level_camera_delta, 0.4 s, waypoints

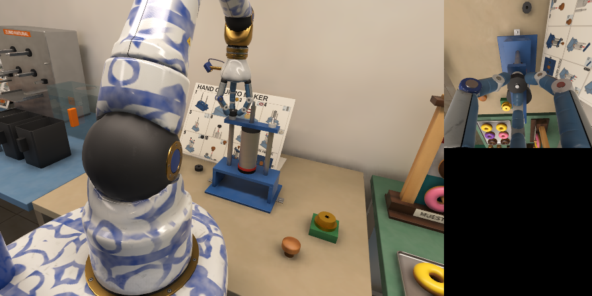R 47 243 765, 1 100 0, 84 0 55, 25, tips 0 -21 146, 17 10 146, -17 10 146. Base. Camera 511, 2 44 90, 100 -5 0

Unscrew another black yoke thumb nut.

R500499499500389500485t500510496i488492494m513493493 B500500500
